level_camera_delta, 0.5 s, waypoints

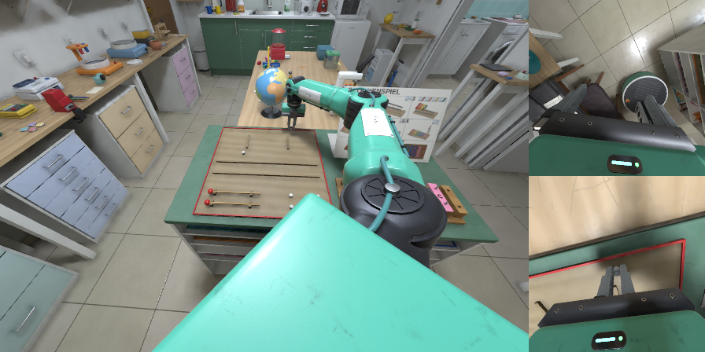R 141 540 824, 1 100 0, 99 -1 -12, 13. L -589 259 -133, 0 100 0, 69 0 72, 110. Base. Head -46 48. Camera 578, 0 75 67, 100 0 0

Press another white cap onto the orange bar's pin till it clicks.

R504440433500477501487 L500500499500500500500 B500500500
